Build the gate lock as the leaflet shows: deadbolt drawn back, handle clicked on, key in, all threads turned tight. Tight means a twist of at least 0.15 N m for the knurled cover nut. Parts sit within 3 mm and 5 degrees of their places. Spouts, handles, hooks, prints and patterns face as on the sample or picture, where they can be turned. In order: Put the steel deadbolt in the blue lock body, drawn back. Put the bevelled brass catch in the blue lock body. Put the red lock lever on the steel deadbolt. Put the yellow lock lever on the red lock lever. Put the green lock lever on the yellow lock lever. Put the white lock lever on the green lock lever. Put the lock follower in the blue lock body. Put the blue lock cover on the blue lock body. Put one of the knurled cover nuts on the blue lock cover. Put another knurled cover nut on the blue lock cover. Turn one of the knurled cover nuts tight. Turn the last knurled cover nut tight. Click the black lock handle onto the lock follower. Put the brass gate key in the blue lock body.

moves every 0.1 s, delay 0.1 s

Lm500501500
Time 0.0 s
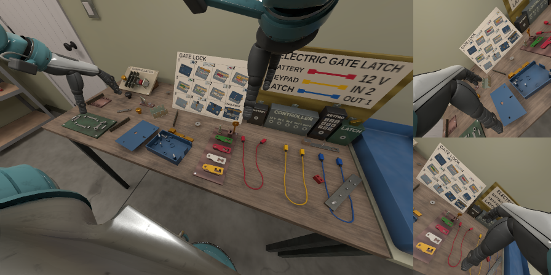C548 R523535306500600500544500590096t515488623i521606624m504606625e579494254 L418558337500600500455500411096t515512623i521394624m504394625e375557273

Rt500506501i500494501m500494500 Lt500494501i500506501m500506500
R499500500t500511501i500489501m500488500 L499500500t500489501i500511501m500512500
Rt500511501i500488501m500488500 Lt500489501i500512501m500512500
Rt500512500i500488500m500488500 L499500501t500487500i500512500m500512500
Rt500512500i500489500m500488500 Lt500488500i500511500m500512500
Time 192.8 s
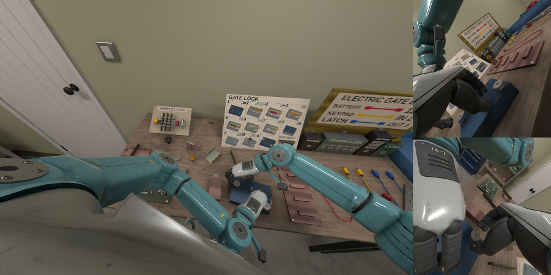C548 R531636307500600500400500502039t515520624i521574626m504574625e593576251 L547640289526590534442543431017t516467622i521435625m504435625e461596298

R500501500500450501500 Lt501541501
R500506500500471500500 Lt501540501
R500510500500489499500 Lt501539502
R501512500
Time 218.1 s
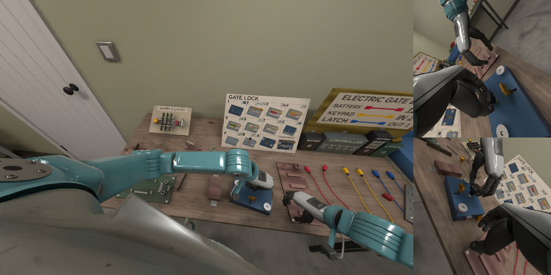C548 R576636279500600500469500595044t515518625i521577625m504577626e626555206 L547633300503598521401500511033t515479625i522432626m504431626e451594303

L500508500
L500505500
hold
hold
hold
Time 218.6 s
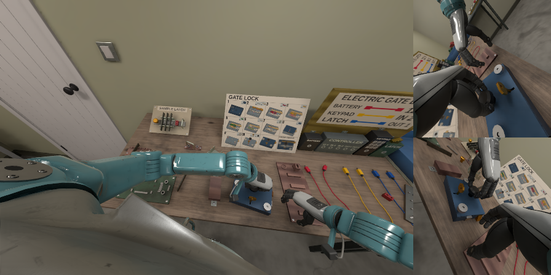C548 R576636279500600500469500595060t515509625i521584625m504584626e626555206 L547635300503598520401501511033t515479624i522432626m504431626e451595302

L499502500t501490499i499506499m500504499
Lt500499500i500501500m500501500
Lt500501500i500499500m500499500
Lt500501500i500498500m500498500
Lt500501500i500498500m500497500
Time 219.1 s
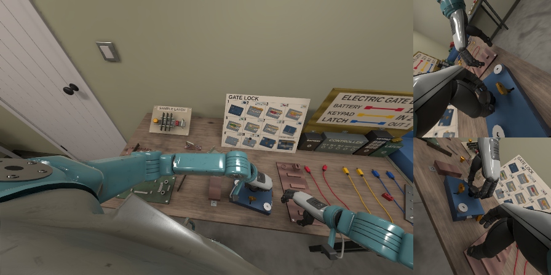C548 R576636279500600500469500595060t515509625i521584625m504584626e626555206 L547635300503598520401501511036t515481625i521430626m504430626e451595302

Lt500502500i500497500m500497500
Lt500505500i500492500m500493500
Lt500503500i500494500m500495500
Lt500501500
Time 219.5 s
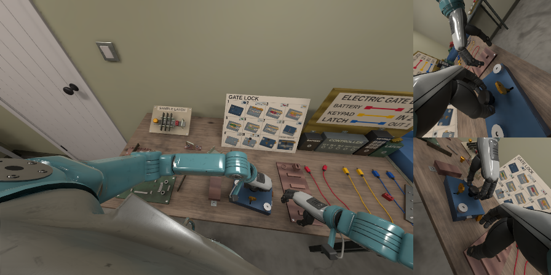C548 R576636279500600500469500595060t515509625i521584625m504584626e626555206 L547636300503598520401500511046t515485625i521423626m504424626e451595302

hold
L500497501497500500500
L500492502492500501500
L500488503488500502500
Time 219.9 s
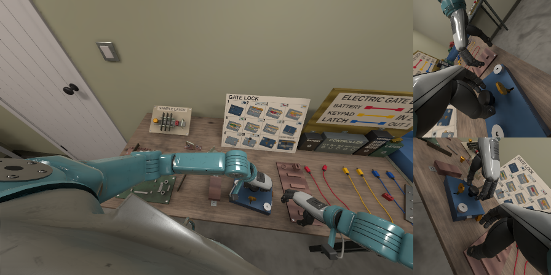C548 R576636279500600500469500595060t515509625i521584625m504584626e626555206 L547635300502599517401501511046t515484625i521423626m504423626e451595302

L500488503487500502500
L500490502489500501500
L500495501
hold
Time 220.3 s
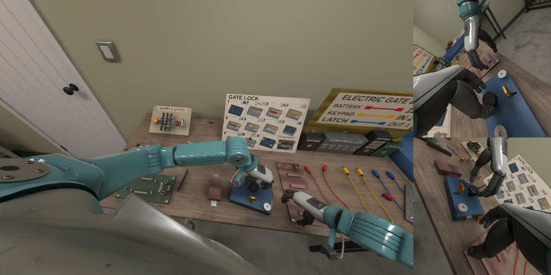C548 R576636279500600500469500595060t515509625i521584625m504584626e626555206 L547631301500600501401500511046t515484625i521423626m504423626e452592305

hold
Lt500495500i500504500m500504500
Lt500490500i500510500m500509500
Lt500486500i500514500m500513500
Lt500487499i500513499m500513499
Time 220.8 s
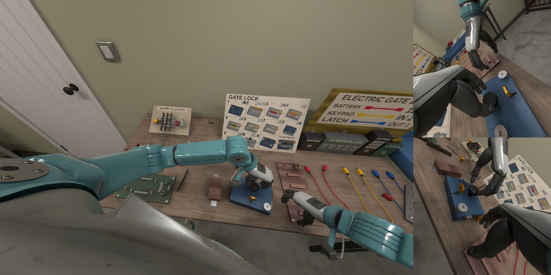C548 R576636279500600500469500595060t515509625i521584625m504584626e626555206 L547631301500600500401500511035t515478625i521429626m504429626e452592305

Lt500496499i500504499m500502499
Lt501491498i499507498m500503499
Lt500498500i500502500m500503500
Lm500504500
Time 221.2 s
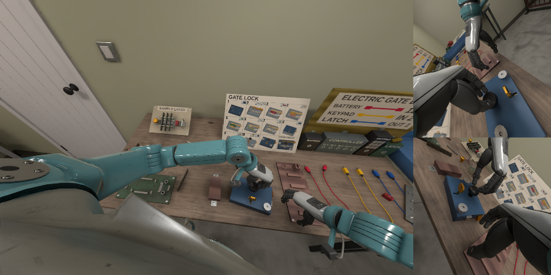C548 R576636279500600500469500595060t515509625i521584625m504584626e626555206 L547631301500600500401500511013t516466624i521440625m504437625e452592305

Lt500501500m500501500
Lt501492498i499506499m500502499
Lt500499500i500501500m500501500
L500503500t500493498i500504498m500503499
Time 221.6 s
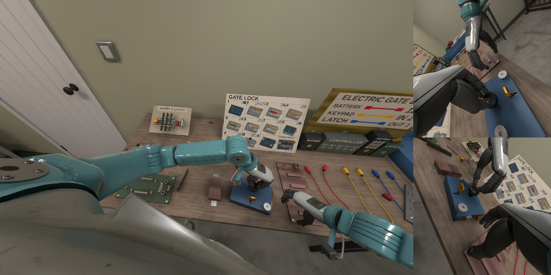C548 R576636279500600500469500595060t515509625i521584625m504584626e626555206 L547631301500600500401500511008t516464623i521442625m504439625e452592305

L500506500t499504502i500497501m500500501
L500508500t499503501
L499510500t499505502
L499513500t499505502i500497501m500498501
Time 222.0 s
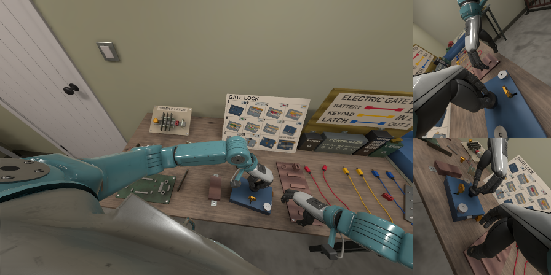C548 R577636279500600500469500595060t515509625i521584625m504584626e626555207 L547631301501600501401501511007t516463623i521442625m504441625e452592305

L498515501
L498516501t499505501i501496501
Lt498505501i500499500m500497501
Lt498506501
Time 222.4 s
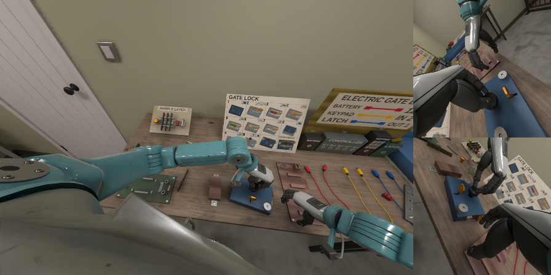C548 R577636279500600501469499595060t515509625i521584625m504584626e626555207 L548632301501600501401501511010t516465624i521439626m504441625e453592305

Lm500496501
Li500501500
L497516501m500495502
Lt497506502
L497514501t497513502i500494500m501489502
L497509501t497521501i500488500m501481502
